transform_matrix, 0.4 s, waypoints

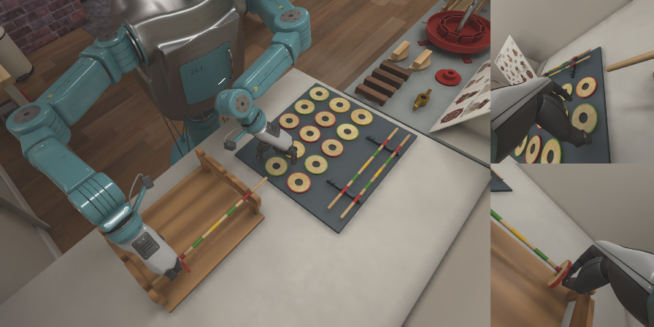R 660 -426 104, 0 0 -100, 99 12 0, 0, tips 16 37 124, 16 56 125, 6 44 67. L 575 -53 47, 0 0 -100, -73 -68 0, 52, tips 15 -1 125, 15 -93 126, 6 -44 74. Base. Camera 921 -379 742, -47 30 -83, 62 78 -7
right matrix: -0.123 0.992 0.001 0.660 0.992 0.123 0.000 -0.426 0.000 0.001 -1.000 0.104; gripper: 0.000; thumb: 0.016 0.037 0.124; index: 0.016 0.056 0.125; middle: 0.006 0.044 0.067
left matrix: 0.684 -0.730 -0.003 0.575 -0.730 -0.684 0.003 -0.053 -0.004 0.000 -1.000 0.047; gripper: 0.052; thumb: 0.015 -0.001 0.125; index: 0.015 -0.093 0.126; middle: 0.006 -0.044 0.074
base: 0.000 0.000 0.000

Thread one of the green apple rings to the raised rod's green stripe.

right matrix: -0.123 0.992 0.001 0.660 0.992 0.123 -0.001 -0.426 -0.001 0.001 -1.000 0.104; thumb: 0.016 0.042 0.123; index: 0.017 0.051 0.124
left matrix: 0.683 -0.730 -0.001 0.574 -0.730 -0.683 0.001 -0.053 -0.002 0.000 -1.000 0.030
